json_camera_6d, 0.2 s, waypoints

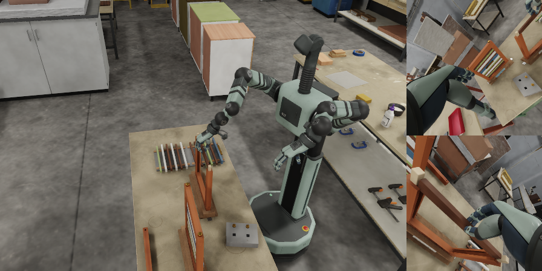R 0 76 1674, 1 80 60, -98 12 -15, 7, tips 12 29 104, 19 49 105, 5 49 105, -9 36 47. L 329 111 1258, -1 79 61, 98 -13 18, 81, tips 13 10 103, 18 -89 104, 3 -89 105, -11 -90 102. Base. Camera 1422, 2 -79 -61
{"right": {"position": [0.000, 0.076, 1.674], "rotation": [0.189, 0.585, -0.789, -0.982, 0.119, -0.147], "gripper": 0.007, "thumb": [0.012, 0.029, 0.104], "index": [0.019, 0.049, 0.105], "middle": [0.005, 0.049, 0.105], "ring": [-0.009, 0.036, 0.047]}, "left": {"position": [0.329, 0.111, 1.258], "rotation": [-0.219, -0.594, 0.774, 0.976, -0.125, 0.181], "gripper": 0.081, "thumb": [0.013, 0.010, 0.103], "index": [0.018, -0.089, 0.104], "middle": [0.003, -0.089, 0.105], "ring": [-0.011, -0.090, 0.102]}, "base": [0.000, 0.000, 0.000]}

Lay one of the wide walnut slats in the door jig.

{"right": {"position": [0.001, 0.100, 1.693], "rotation": [0.190, 0.589, -0.786, -0.981, 0.091, -0.170], "gripper": 0.000, "thumb": [0.014, 0.041, 0.100], "index": [0.019, 0.041, 0.103], "middle": [0.005, 0.044, 0.102], "ring": [-0.009, 0.036, 0.047]}, "left": {"position": [0.329, 0.111, 1.258], "rotation": [-0.219, -0.594, 0.774, 0.976, -0.125, 0.180], "gripper": 0.081, "thumb": [0.013, 0.010, 0.103], "index": [0.018, -0.089, 0.104], "middle": [0.003, -0.089, 0.105], "ring": [-0.011, -0.090, 0.102]}, "base": [0.000, 0.000, 0.000]}
